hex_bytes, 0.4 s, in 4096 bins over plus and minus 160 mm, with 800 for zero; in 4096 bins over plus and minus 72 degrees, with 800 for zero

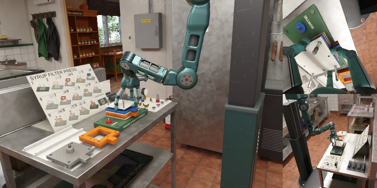R -65 349 1045, -1 100 2, 0 2 -100, 91, tips 0 -68 151, 9 5 150, -71 41 151. Base. Camera 435, -1 27 96, 100 4 0

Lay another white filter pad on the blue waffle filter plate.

7FF8008198008008007D380079B8068497FB80C79F85A7F3800800800
